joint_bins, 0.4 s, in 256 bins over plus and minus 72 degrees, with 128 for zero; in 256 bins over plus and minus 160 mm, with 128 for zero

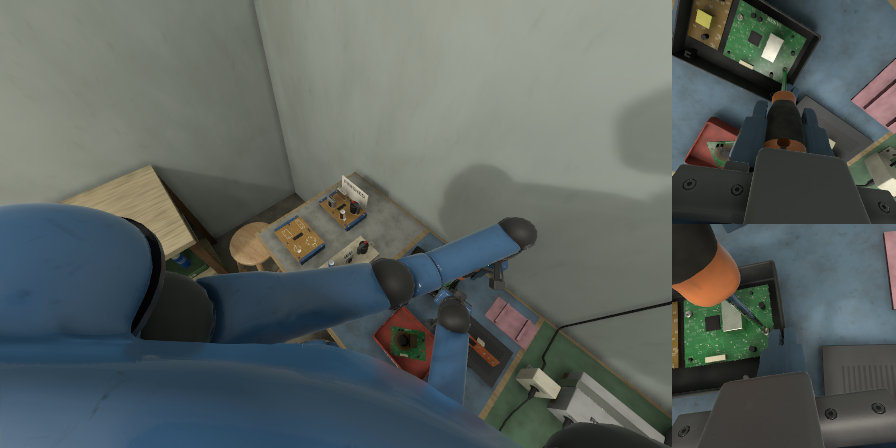R joints 3 -21 116 -17 -55 25, 445 -290 845, 62 -27 -73, -40 -92 0, 2. L joints -52 54 43 0 -98 45, 474 -281 970, 0 0 -100, -11 -99 0, 33. Torso joints 708. Base. Camera 98 21 1622, 54 17 -83, 30 -95 0

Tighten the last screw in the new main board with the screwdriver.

128 128 128 128 128 128 0 128 129 126 128 129 215 62 128 128 128 128
